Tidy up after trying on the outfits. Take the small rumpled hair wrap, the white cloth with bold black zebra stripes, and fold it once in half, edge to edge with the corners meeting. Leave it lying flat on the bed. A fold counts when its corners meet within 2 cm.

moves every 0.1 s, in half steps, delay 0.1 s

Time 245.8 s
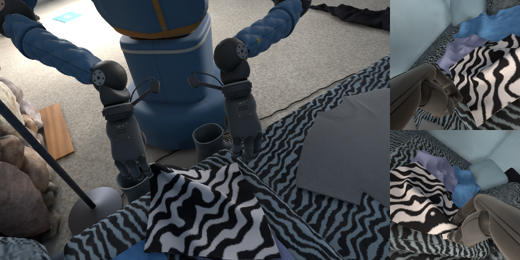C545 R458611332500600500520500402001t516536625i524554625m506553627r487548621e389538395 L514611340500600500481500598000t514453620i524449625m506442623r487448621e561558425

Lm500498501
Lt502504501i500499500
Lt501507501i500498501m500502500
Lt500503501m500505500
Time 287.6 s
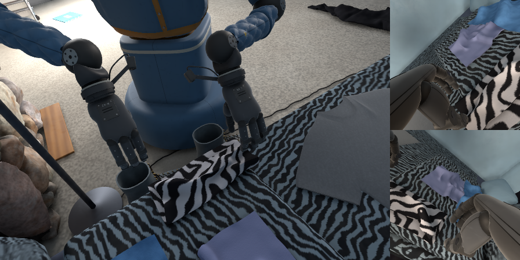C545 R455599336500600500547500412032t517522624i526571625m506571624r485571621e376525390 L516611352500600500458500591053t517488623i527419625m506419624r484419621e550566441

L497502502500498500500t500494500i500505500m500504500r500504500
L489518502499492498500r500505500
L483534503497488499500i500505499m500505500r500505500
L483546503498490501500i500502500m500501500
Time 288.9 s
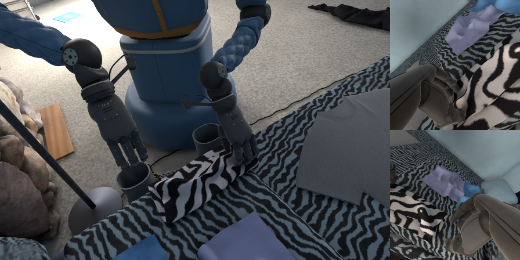C545 R455599336500600500547500412032t517522624i526571625m506571624r485571621e376525390 L513629353500600499450501587036t517479623i526428625m506426624r485425621e540570443

Li500496500
Lt498519500
Lt498516502
Lt498514502
Lt498513500
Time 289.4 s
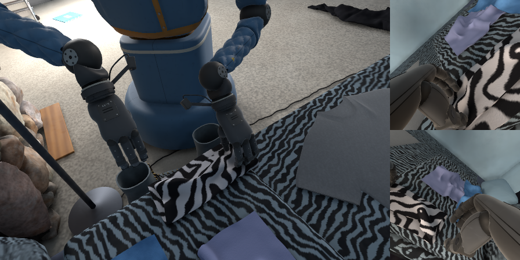C545 R455599336500600500547500412032t517522624i526571625m506571624r485571621e376525390 L513629352500600499450501586048t516490624i526425624m506426624r485425621e540570443

Lt498517498
Lt498517497
hold
hold
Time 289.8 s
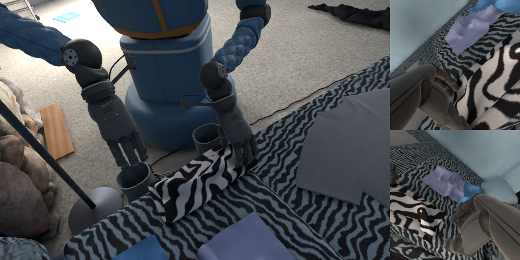C545 R455599336500600500547500412032t517522624i526571625m506571624r485571621e376525390 L513629352500600499450501587063t513504624i526424624m506426624r485425621e540570442

hold
L500486504e506498494
L497470507e509496495
L494464513
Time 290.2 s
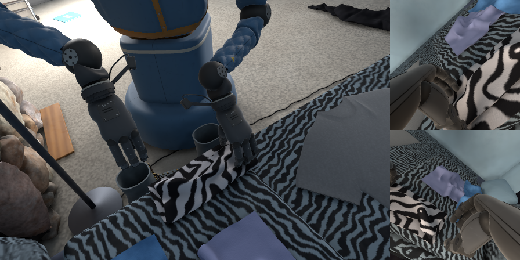C545 R456599336500600500547500412032t517522624i526571625m506571624r485571621e376525390 L513628353500600499450501587068t513509623i526424624m506425625r485425621e541570443

L495474512
hold
hold
L492488514503500501500
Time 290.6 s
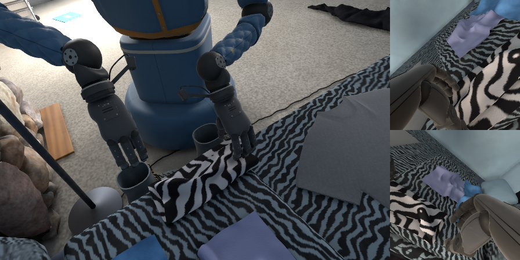C545 R455599336500600500547500412032t517522624i526571625m506571624r485571621e376525390 L512624354500600499450501587068t513509623i526423624m506425625r485425621e542569444

L485482525504500502500
L482488529504500502500
L485500525504500502500
L488516519
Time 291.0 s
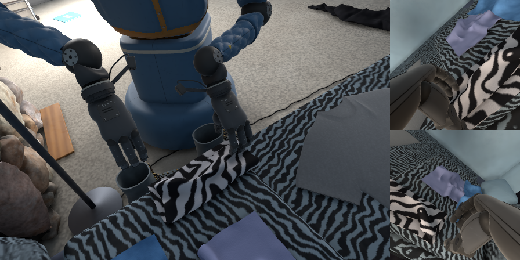C545 R456599336500600500547500412032t517522624i526571625m506571624r485571621e377525390 L509622359499600502450498586068t513509623i526423624m506425625r485425621e541569446

L490530515
L492532514
L494526510
L497514507
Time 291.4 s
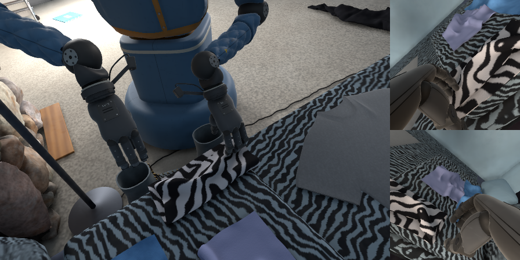C545 R456599336500600500547500412032t517522624i526571625m506571624r485571621e377525390 L507627362498600503450497586068t513509623i526423624m506425625r485425621e539570449

hold
hold
hold
hold
L497484502
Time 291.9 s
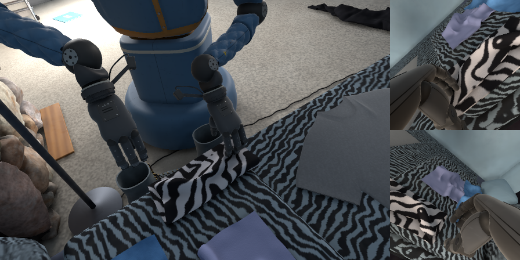C545 R455599336500600500547500412032t517522624i526571625m506571624r485571621e377525390 L507629363499600502450498586069t513509623i526423624m506424625r485424621e539570449

L495466499
L488456484e496506474
L480456466e488510456
L476466452
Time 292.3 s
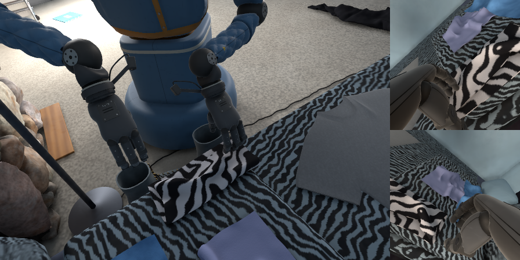C545 R456599336500600500547500412032t517522624i526571625m506571624r485571621e376525390 L505622360498600502450497586069t513509623i526423624m506425625r485424621e538571445

L472476445
L466488443
L465494444
L464498447
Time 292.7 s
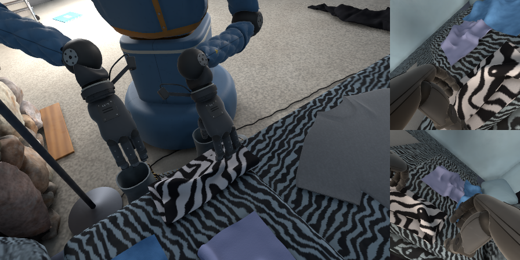C545 R456599336500600500547500412032t517522624i526571625m506571624r485571621e377525390 L499619349498600503450497586069t513509623i526423624m506425625r485424621e532573436

L464502452
L471512471
L480522493e485500483
L488520507e500498493
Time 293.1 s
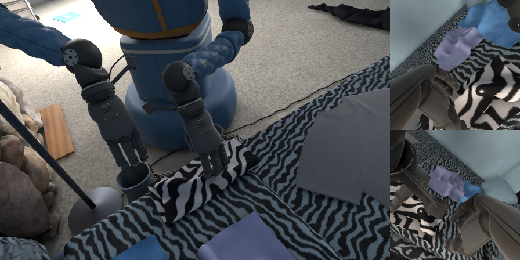C545 R456599336500600500547500412032t517522624i526571625m506571624r485571621e377525390 L492620339498600503450496586069t513509623i526423624m506425625r485424621e524574426

L491512512e507498496
L493508516e508498498
L491508517e508500498
L490506515
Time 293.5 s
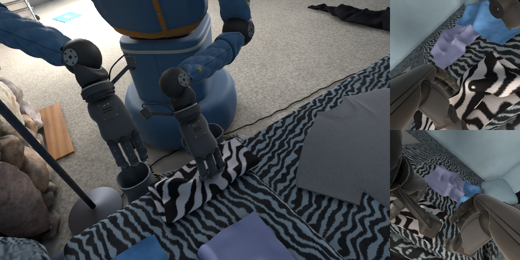C545 R455599336500600500547500412032t517522624i526571625m506571624r485571621e376525390 L489624341498600503450497586069t513509623i526423624m506425625r485424621e525574426

L490506515
L491506517
L490506518
L489504516
